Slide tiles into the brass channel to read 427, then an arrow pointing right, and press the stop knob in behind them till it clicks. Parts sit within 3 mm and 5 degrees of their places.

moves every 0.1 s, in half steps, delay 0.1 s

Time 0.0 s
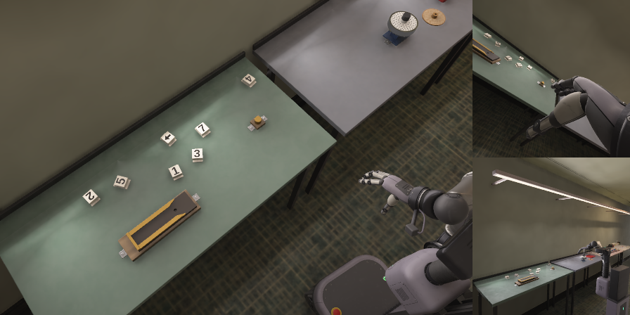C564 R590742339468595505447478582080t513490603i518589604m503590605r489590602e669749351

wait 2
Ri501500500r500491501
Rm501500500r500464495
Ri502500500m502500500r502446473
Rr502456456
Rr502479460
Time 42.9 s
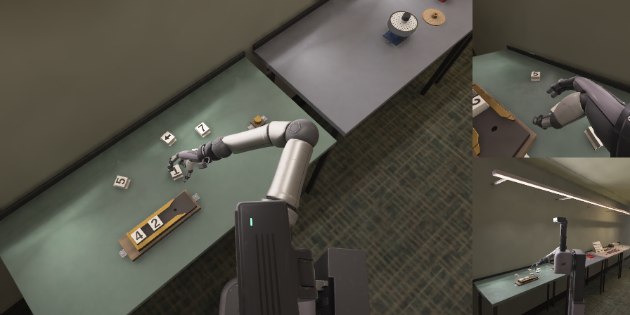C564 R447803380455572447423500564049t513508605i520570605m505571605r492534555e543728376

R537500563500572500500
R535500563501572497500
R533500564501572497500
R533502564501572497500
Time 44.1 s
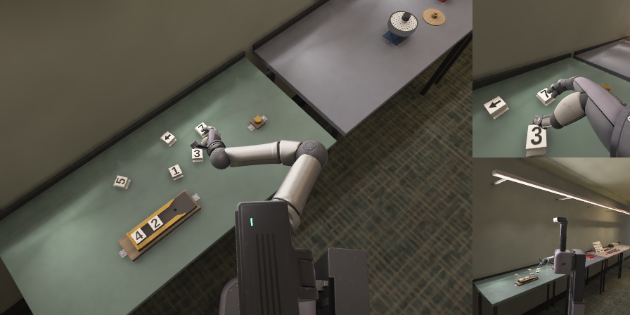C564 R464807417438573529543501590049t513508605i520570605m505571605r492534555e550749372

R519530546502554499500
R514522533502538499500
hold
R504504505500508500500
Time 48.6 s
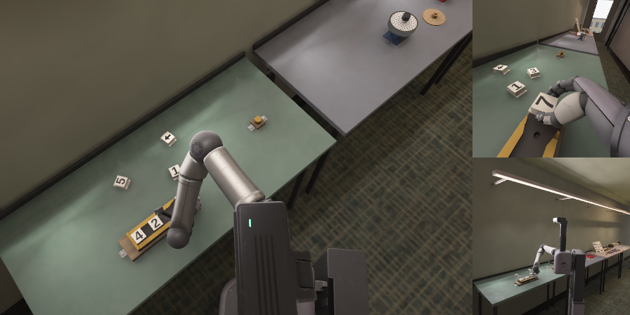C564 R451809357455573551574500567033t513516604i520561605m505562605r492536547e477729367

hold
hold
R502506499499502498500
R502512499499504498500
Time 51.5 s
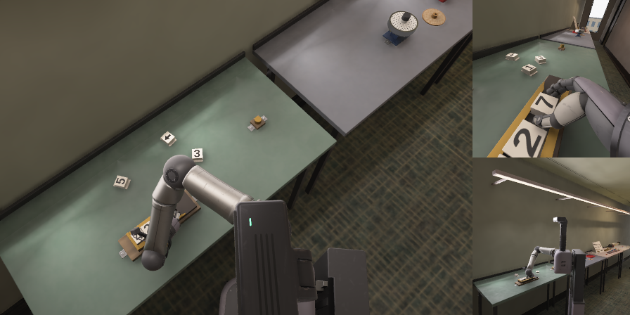C564 R435815342457574551577500564049t513508605i520570605m505570605r492533555e460733350

R501464497e500462496
R501450497e503452497
R503448497e506450498
R502452499e503454492
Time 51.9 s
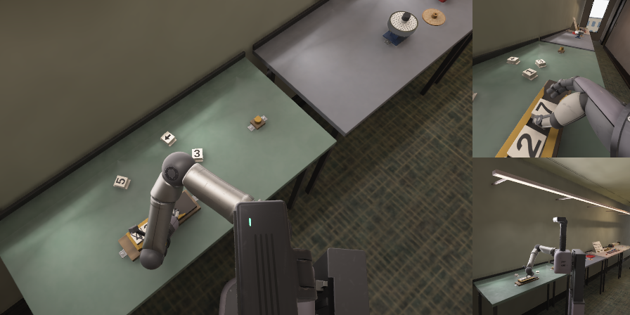C564 R435809342457574551576500564049t513508605i520570605m505570605r492534555e460728349

R501470497e501468491
R501484497
hold
hold
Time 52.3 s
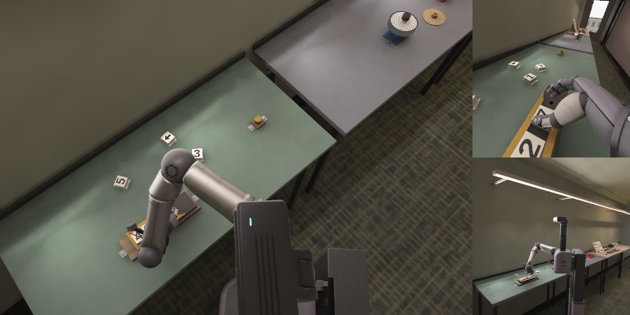C564 R435804342457574551576500564049t513508605i520570605m505570605r492534555e461721348

hold
B499497495
B497488482
B493475464
B488464448
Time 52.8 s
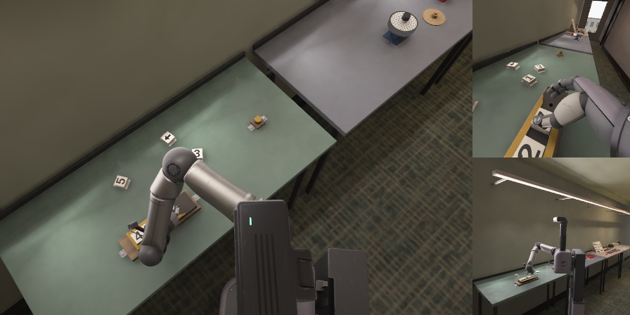C564 R437804345458574553578500563049t513508605i520570605m505570605r492534555e463721352

R506500510 B485458439
B486458439
B488464446
B491473459
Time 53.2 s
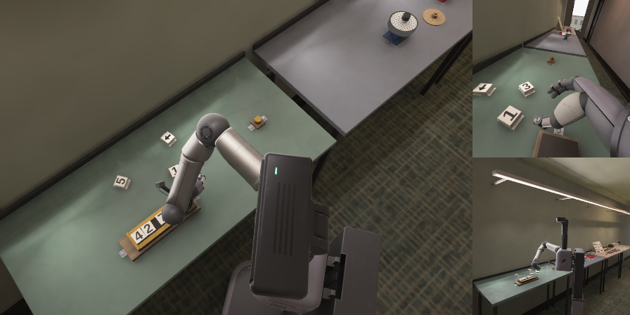C564 R459804377467574558587500549049t513508605i520570605m505570605r492534555e484721378

B495486478
hold
hold
hold
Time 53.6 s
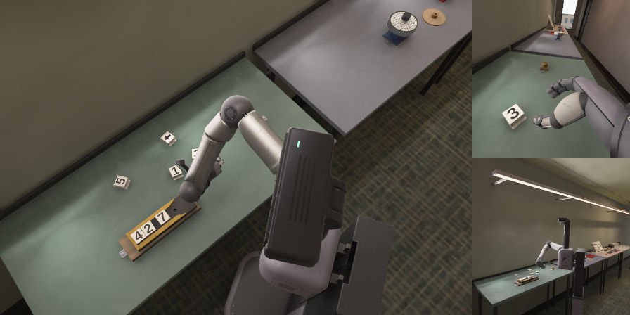C564 R471804390472574561591500542049t513508605i520570605m505570605r492534555e496721389

hold
hold
hold
hold
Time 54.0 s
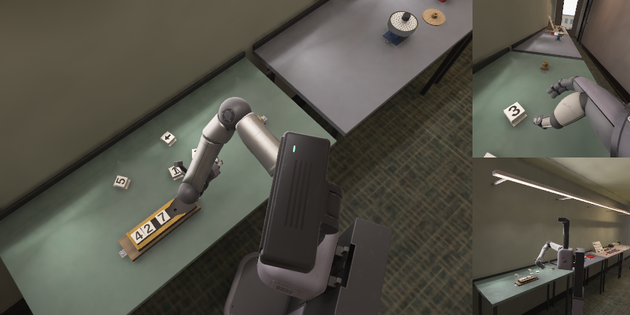C564 R470804389472574561591500542049t513508605i520570605m505570605r492534555e496721389

R498498496
R493500505500496500500
R483504516500492500500
R465510534500484500500
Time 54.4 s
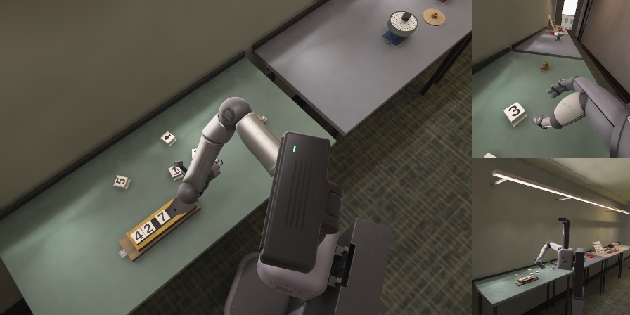C564 R469804389471574561590500543049t513508605i520570605m505570605r492534555e496721389

R446516551503476501500
R428520567503468501500
R419522575503464501500
R414522579501462502500
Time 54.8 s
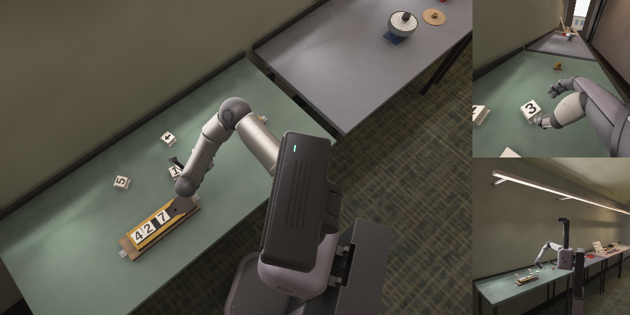C564 R461807397464574557584500554049t513508605i520570605m505570605r492534555e495722389

R414522579501460502500
R419520575501462502500
R428518567503468501500
R447512548503476501500
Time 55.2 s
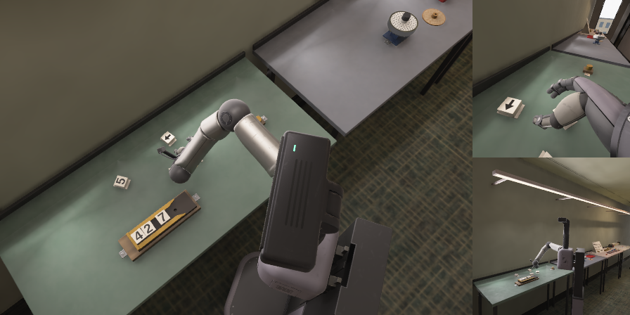C564 R447810409453573549572500569049t513508605i520570605m505570605r492534555e495724389

R465506530501484502500
R484502513
R493500505501496502500
hold
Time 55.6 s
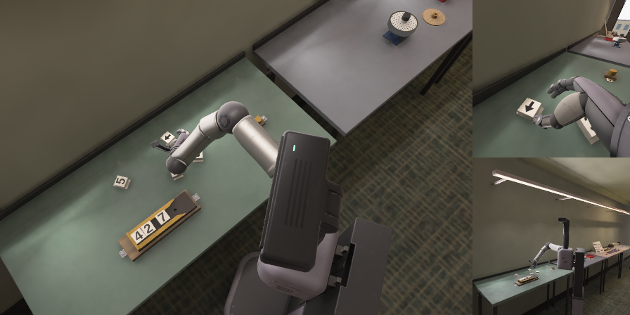C564 R437813418446573542562500579049t513508605i520570605m505570605r492534555e494727389

hold
R501498497500500500500
R501498497
R496504502
R492512506
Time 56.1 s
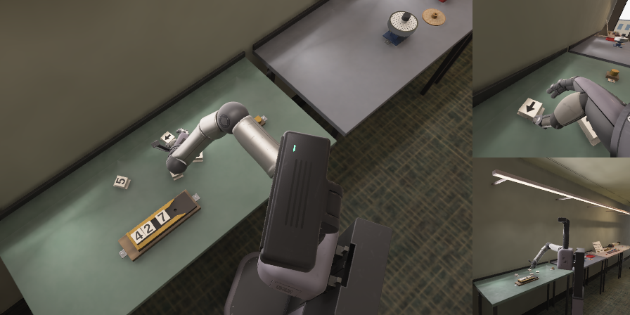C564 R437813418446572542561500579049t513508605i520570605m505570605r492534555e494727388

R481526512
R475536517499500498500
R472538521
R473534518
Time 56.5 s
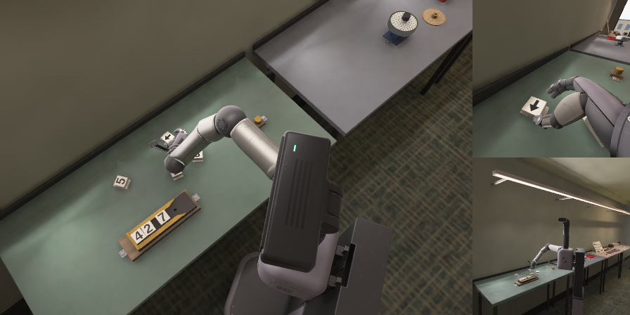C564 R434817420446573542561500579049t513508605i520570605m505570605r492534555e492731387

R481524512
R488514507t500504500i500496500m500496500
R495506504t500512500i500489500m500489500
R498502501t500504500i500498500m500498500
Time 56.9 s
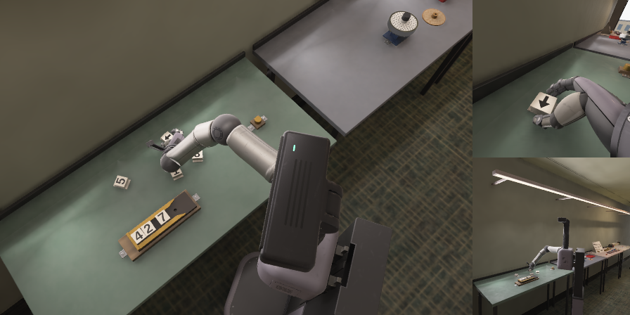C564 R430822423446573542561500579048t513509605i520569605m505569605r492534555e490737384

Ri500498500m500498500
Rt500502499i500498499m500498499
Rt500510498i499493499m500493498r500500499
Rt501516497i499491499m500491498r500500497
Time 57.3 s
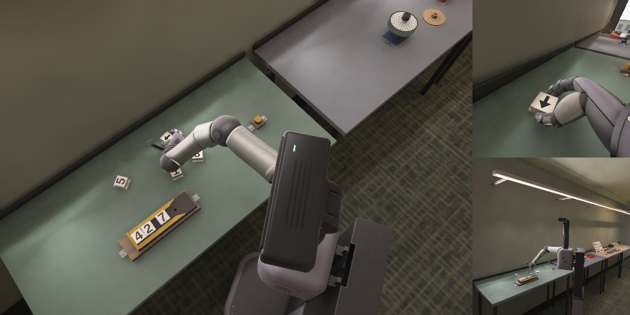C564 R430823423446573542561500579038t513514605i520565605m505565605r492534555e489738384

Rt501517496i499491499m500491498
hold
Rt501517497r500500498
Rr500500498
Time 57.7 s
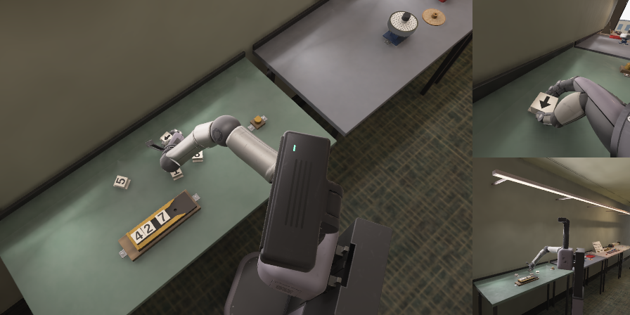C564 R430823423446573542561500579033t513516604i520562605m506562605r492534552e489738384

Rr500500498
hold
Rr500500498
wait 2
R501490497t502517496r500501499
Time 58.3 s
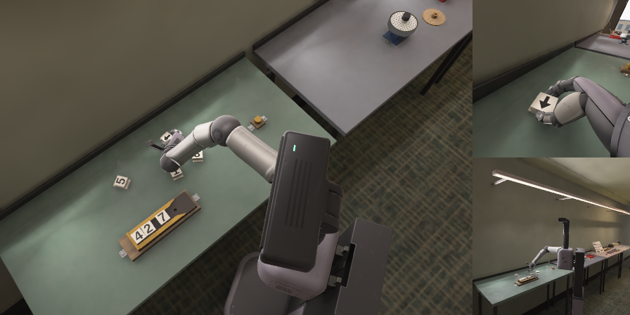C564 R430823423446573542561500579033t513516605i520562605m506562605r492534549e489738384

R501482497
R502466495500498500500
R504454494500494500500
R507446486500482500500r500501499
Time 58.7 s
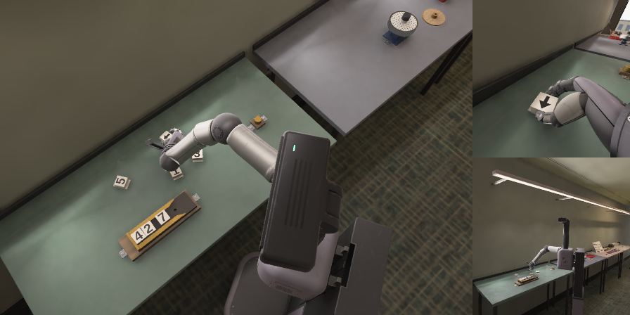C564 R430819423446573542561500579033t513516604i520562605m506562605r492535548e490736385

R510448476500468500500
R515458463500452500500
R518466455500440500500
R520476450500432500500e564458538
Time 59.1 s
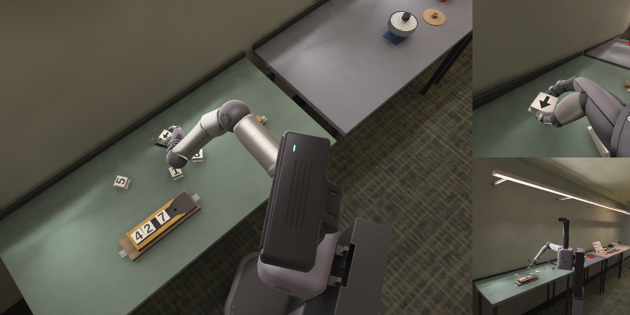C564 R431811419438573530543500590033t513516604i520562605m506562605r492535547e495726389

R520482448498430501500
R520488448498430501500
R517490447500430500500
R517494447500428500500
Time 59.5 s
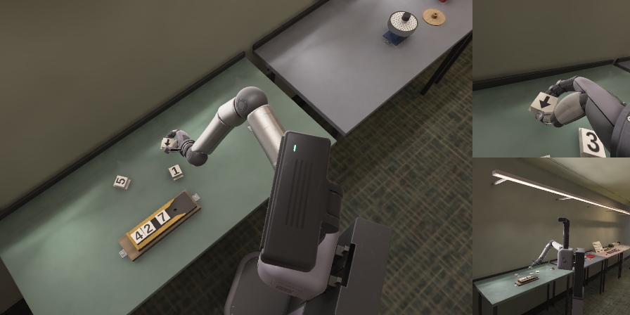C564 R435808409432573501502500600033t513516604i520562605m506562605r492535547e506719396

R517496447500428500500
R516496450500428500500
R516496450500430500500
R513496449501430502500
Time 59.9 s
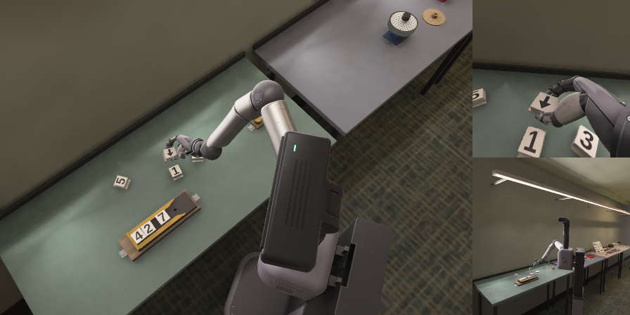C564 R437808400437573472460500592033t513516604i520562605m506562605r492535547e518719401

R512498447500430500500
R512498447498428501500
R512500447498430501500
R512500456500440500500
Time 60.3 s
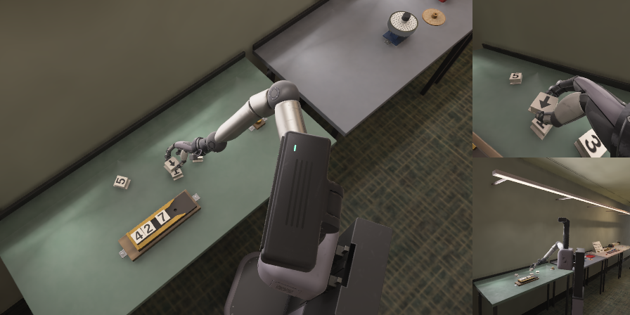C564 R440808391452573451429501571033t513516604i520562605m506562605r492535547e529724405

R511498469503452501500
R508496477502460499500
R509498475502458499500
R508496462500448500500
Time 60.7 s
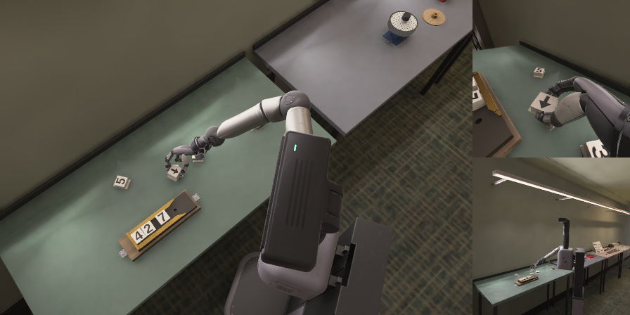C564 R443808384472573438409501541033t513516604i520562605m506562605r492535547e540738407

R507494449499438503500
R506494443499432503500
R508496442499430503500
R510500442498430501500
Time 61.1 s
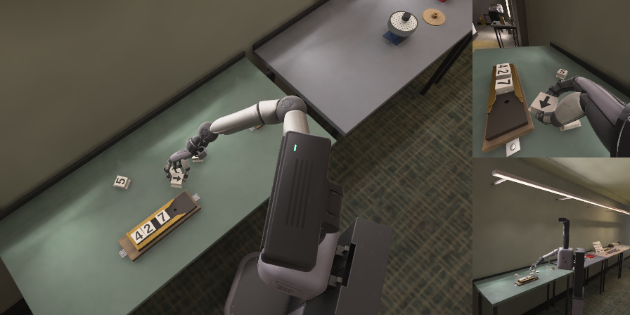C564 R445808377493573432401501511033t513516604i520562605m506562605r492535547e538744407

R510502442500430500500
R509502440500428500500
R508502442500430500500
R509504444500434500500
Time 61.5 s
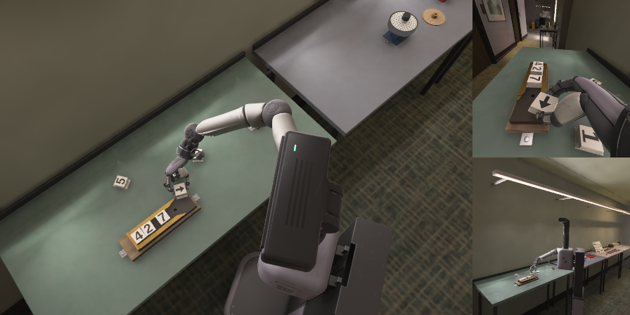C564 R448809366525573436407500463033t513516604i520562605m506562605r492535547e527747405

R510504452500444500500
R509502464500458500500
R505500476502474499500
hold
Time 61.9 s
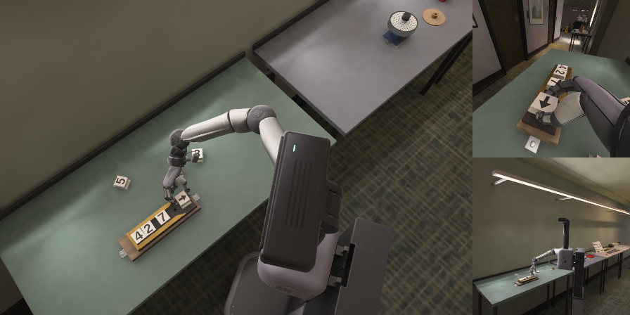C564 R450809358544573447423500436033t513516604i520562605m506562605r492535547e516749401

hold
hold
R501508497497500499500
R499516498497498499500
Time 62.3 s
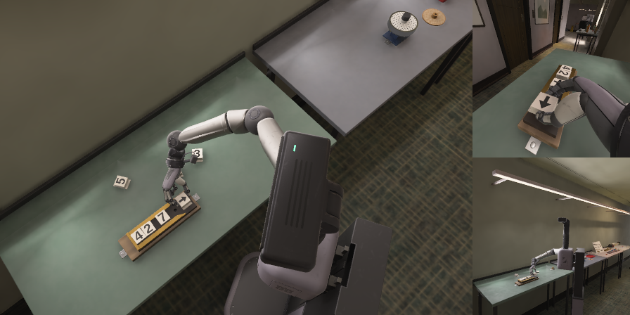C564 R450809358546573449425501433033t513516604i520562605m506562605r492535547e514749400

R496526495
R491528493498498501500
R483522485
R475512476
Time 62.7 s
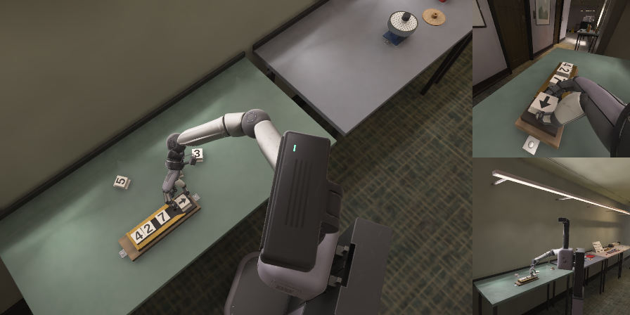C564 R449814357547572448426500433033t513516604i520562605m506562605r492535547e511751399

R467502468
R464500465t500512498i500493499m499493499r500501500
R471498473t500504500i500498500m500498500r500501500
Rt500499500i500501500m500501500r500499500
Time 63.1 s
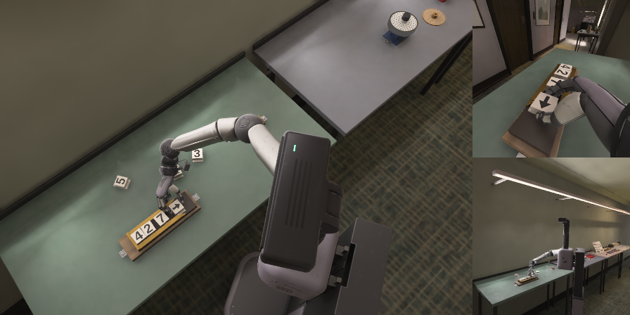C564 R445815353547572448426499432033t513516604i520562605m506562605r492536547e506753395

Rt500498500i500502500m500502500r500499500
Rt500497500i500504500m500504500
Rt500496500i500504500m500504500
Rt500494500i500506500m500506500r500499504
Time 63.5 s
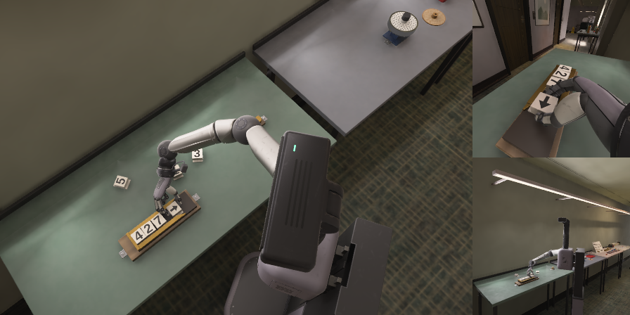C564 R443815351547572448426499433038t513514605i520564605m506564606r492535547e504753394

Rt500496500
Rr500498505
R501498497499500503500r500500505
R501496497496500506500r500500504
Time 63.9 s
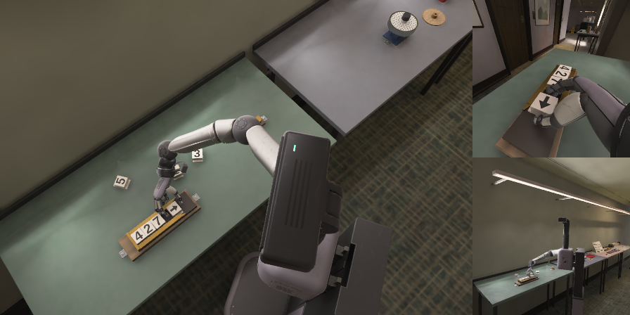C564 R443815351547572448426499433048t513509605i520570605m506570606r492533552e504753394

R502494499488500514500
R505490502480500524500
R505488502473500533500
R502488499473500533500
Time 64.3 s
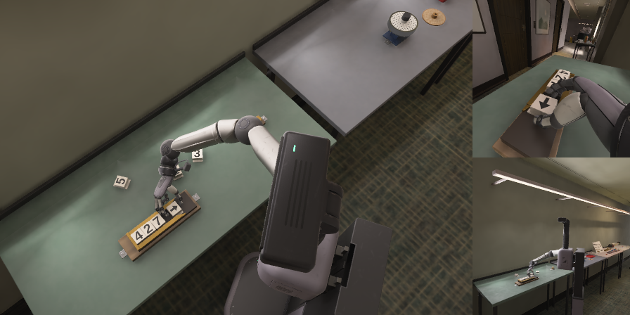C564 R443814351540571442427487433049t513508605i520570605m506570606r492534555e506754395

R494490492477500527500
R484494483485500515500
R477496475
R473498472
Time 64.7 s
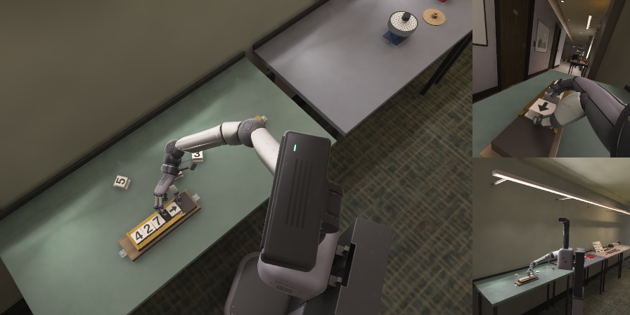C564 R441812350530568433430468436049t513508605i520570605m506570606r492534555e509759395

R474498474
R478498479
R482498484
R487498486
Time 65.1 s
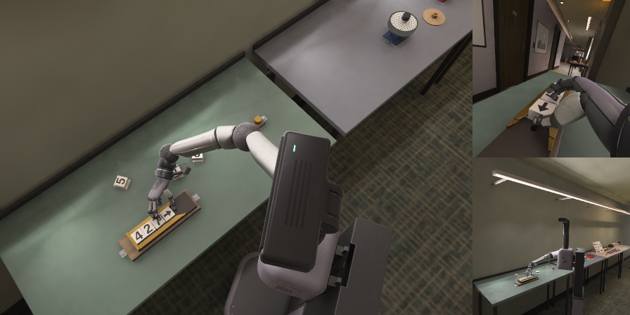C564 R437812346530568433430467436049t513508605i520570605m506570606r492534555e505760392

R492498490
hold
hold
Rt499503500
Rt499504500
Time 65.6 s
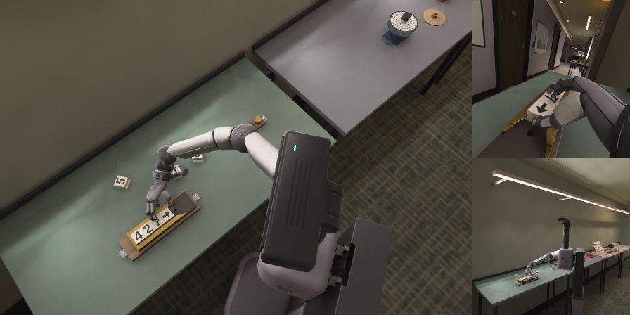C564 R435812345530568433430467436051t513506605i520570605m506570606r492534555e503760391

hold
Rt499501500m500499500
R504496500t499505500i500498500m500497500
R509492505t500510500i499495500m500495499r500500498
R519480514500502500500t500516498i499493499m499493498
R530472524500508500500t500514499r500500497
R546466542502520499500t500500499i500501500m500501501r500500499e577476550
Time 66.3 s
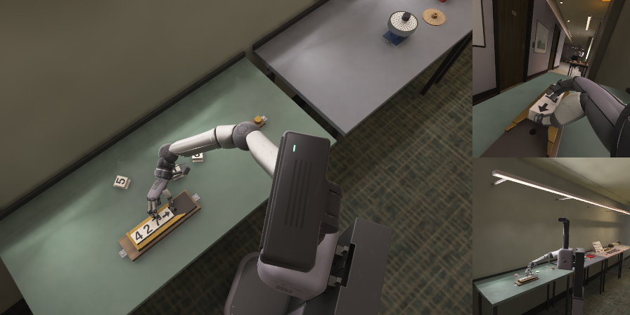C564 R437811346530568433430467436041t513512605i519566605m505565605r492534554e505759392

R562472561504532498500t500494501r500500502e611472558
R581482579505548496500r500500503
R592492589506558493500
R598498593507566491500t500499500
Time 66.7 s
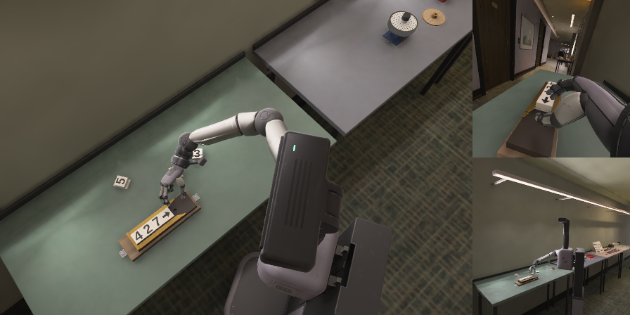C564 R446806355518569430420469449041t513513605i519566605m505566606r492534554e522754402

R599500595505568491500
R599500597505570491500
R599502597502568490500
R598502598502568488500
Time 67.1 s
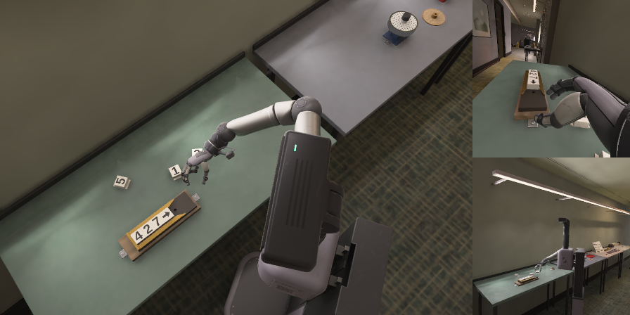C564 R461806373492571430405474484042t513512605i519567605m505566606r492534555e549744406

R597504596502568488500
R597502596500568489500
R597502596500568489500
R597502596498570490500e582464453
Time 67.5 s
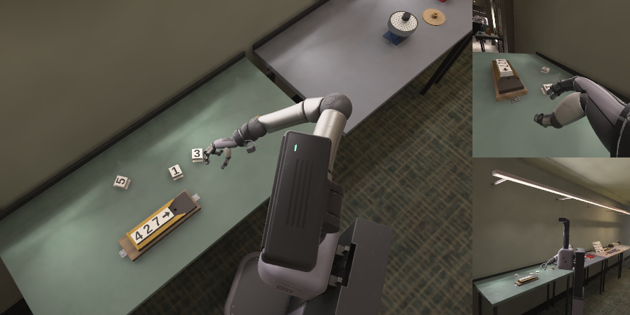C564 R480807393467573440406482530042t513512605i519567605m505566606r492534555e568733402

R596502594496570491500e577474450
R596502594496570491500
R593502593494568492500
R593504593492568492500
